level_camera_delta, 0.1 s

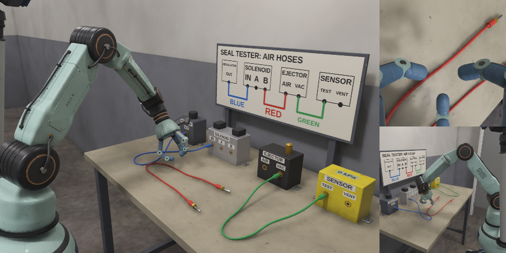R -38 482 1069, 44 81 -40, -27 -30 -91, 43, tips 0 -30 133, 25 14 133, -25 15 133. Base. Camera 1388, 0 32 95, 100 0 0

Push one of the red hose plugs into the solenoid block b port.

R510478490487503487515t500492507i507505507m492504507
